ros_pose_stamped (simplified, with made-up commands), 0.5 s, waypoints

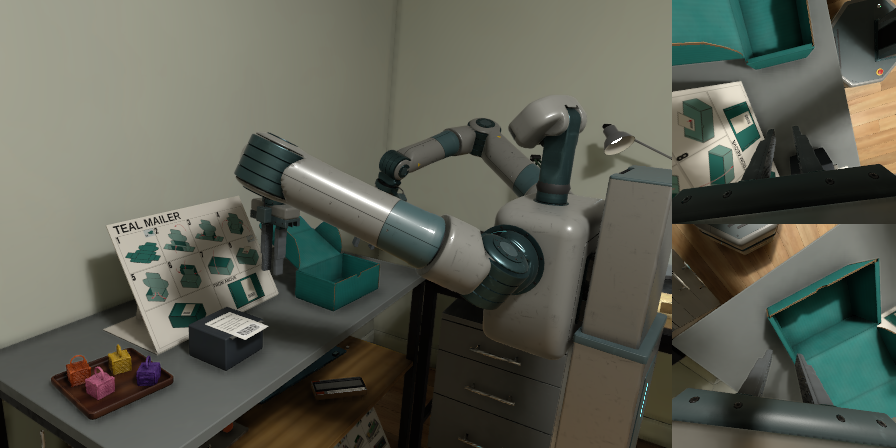R 603 -118 907, 31 5 -95, 52 83 21, 43. L 618 249 918, 1 4 -100, -100 5 -1, 32. Camera -251 1096 1369, 60 -75 -27, -77 -63 5
right_pose: {position: {x: 0.6029, y: -0.1179, z: 0.9067}, orientation: {x: 0.287, y: 0.945, z: 0.070, w: 0.140}}
right_gripper: {position: 0.0427}
left_pose: {position: {x: 0.6177, y: 0.2495, z: 0.9180}, orientation: {x: -0.689, y: 0.725, z: 0.011, w: 0.015}}
left_gripper: {position: 0.0321}

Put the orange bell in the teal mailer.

right_pose: {position: {x: 0.6044, y: -0.1311, z: 0.8995}, orientation: {x: 0.529, y: 0.839, z: 0.123, w: -0.032}}
right_gripper: {position: 0.0547}
left_pose: {position: {x: 0.6380, y: 0.3864, z: 0.9148}, orientation: {x: -0.677, y: 0.734, z: 0.032, w: 0.039}}
left_gripper: {position: 0.0401}
